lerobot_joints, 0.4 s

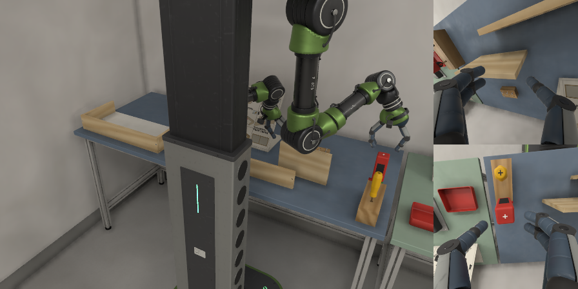R joints 31 -5 120 -33 -92 -131, 365 -461 267, -1 0 -100, -2 100 0, 62, tips 0 -40 145, 12 39 147, -12 39 147. L joints -44 -5 107 -22 -98 -65, 380 -57 186, 9 -42 -90, 36 86 -37, 69, tips 0 44 146, 12 -43 147, -12 -43 147. Torso joints 772. Base. Camera -880 -494 905, 74 45 -50, 51 -86 -1
{"right_j1.pos": 30.7, "right_j2.pos": -4.7, "right_j3.pos": 120.3, "right_j4.pos": -33.2, "right_j5.pos": -91.9, "right_j6.pos": -130.7, "right_grip.pos": 49, "right_thumb_x.pos": 0.0, "right_thumb_y.pos": -39.7, "right_thumb_z.pos": 145.3, "right_index_x.pos": 11.5, "right_index_y.pos": 39.0, "right_index_z.pos": 146.7, "right_middle_x.pos": -11.5, "right_middle_y.pos": 38.9, "right_middle_z.pos": 146.7, "left_j1.pos": -44.0, "left_j2.pos": -4.6, "left_j3.pos": 106.9, "left_j4.pos": -22.2, "left_j5.pos": -97.9, "left_j6.pos": -65.2, "left_grip.pos": 55, "left_thumb_x.pos": 0.0, "left_thumb_y.pos": 43.8, "left_thumb_z.pos": 145.8, "left_index_x.pos": 11.5, "left_index_y.pos": -42.7, "left_index_z.pos": 146.7, "left_middle_x.pos": -11.5, "left_middle_y.pos": -42.5, "left_middle_z.pos": 146.9, "t1.pos": 772.4, "forward.pos": 0.0, "left.pos": 0.0, "turn_left.pos": 0.0}

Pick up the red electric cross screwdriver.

{"right_j1.pos": 30.9, "right_j2.pos": -5.0, "right_j3.pos": 119.9, "right_j4.pos": -34.1, "right_j5.pos": -90.2, "right_j6.pos": -130.8, "right_grip.pos": 49, "right_thumb_x.pos": 0.0, "right_thumb_y.pos": -39.9, "right_thumb_z.pos": 145.3, "right_index_x.pos": 11.5, "right_index_y.pos": 39.3, "right_index_z.pos": 146.8, "right_middle_x.pos": -11.5, "right_middle_y.pos": 39.3, "right_middle_z.pos": 146.7, "left_j1.pos": -44.0, "left_j2.pos": -4.6, "left_j3.pos": 106.9, "left_j4.pos": -22.2, "left_j5.pos": -97.9, "left_j6.pos": -65.2, "left_grip.pos": 55, "left_thumb_x.pos": 0.0, "left_thumb_y.pos": 43.7, "left_thumb_z.pos": 145.8, "left_index_x.pos": 11.5, "left_index_y.pos": -42.6, "left_index_z.pos": 146.5, "left_middle_x.pos": -11.5, "left_middle_y.pos": -42.9, "left_middle_z.pos": 147.0, "t1.pos": 772.5, "forward.pos": 0.0, "left.pos": 0.2, "turn_left.pos": 0.0}
